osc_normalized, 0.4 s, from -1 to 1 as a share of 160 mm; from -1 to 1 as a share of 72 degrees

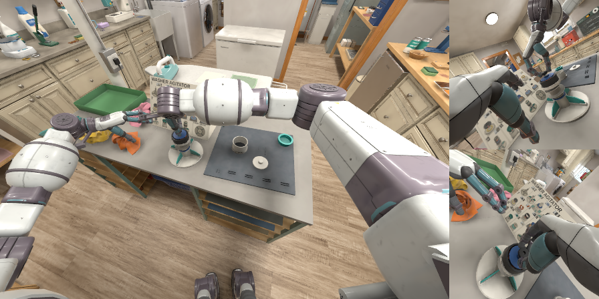R 683 158 193, 0 1 -100, 99 16 1, 23, tips 19 35 153, 35 78 155, 8 80 154. L 717 345 175, 22 -55 -80, -31 74 -60, 119, tips 21 14 152, 30 -130 154, 6 -130 154. Base. Head -6 52. Camera 149 -8 701, 61 -7 -79, -11 -99 0

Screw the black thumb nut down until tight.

[0.007, 0.002, 0.010, 0.000, 0.000, 0.157, 0.44, 0.005, -0.055, -0.002, -0.001, 0.051, -0.005, 0.000, 0.051, 0.000, 0.000, 0.000, 0.000, 0.000, 0.000, 0.000, -1.00, 0.000, 0.000, 0.000, 0.000, 0.000, 0.000, 0.000, 0.000, 0.000, 0.000, 0.000, 0.000, 0.000, 0.000]
